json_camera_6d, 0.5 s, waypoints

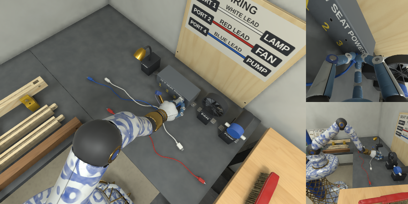R 131 1 866, 62 -36 69, 78 25 -57, 2, tips 0 -12 144, 1 2 139, -10 9 144. Base. Camera 826, 4 -44 -90
{"arm": {"position": [0.131, 0.001, 0.866], "rotation": [-0.030, -0.898, -0.440, 0.781, 0.253, -0.570], "gripper": 0.002, "thumb": [0.000, -0.012, 0.144], "index": [0.001, 0.002, 0.139], "middle": [-0.010, 0.009, 0.144]}, "base": [0.000, 0.000, 0.000]}

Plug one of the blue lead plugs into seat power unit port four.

{"arm": {"position": [0.131, 0.002, 0.867], "rotation": [-0.029, -0.899, -0.438, 0.781, 0.253, -0.571], "gripper": 0.004, "thumb": [0.000, -0.013, 0.144], "index": [0.003, 0.003, 0.140], "middle": [-0.011, 0.010, 0.145]}, "base": [0.000, 0.000, 0.000]}
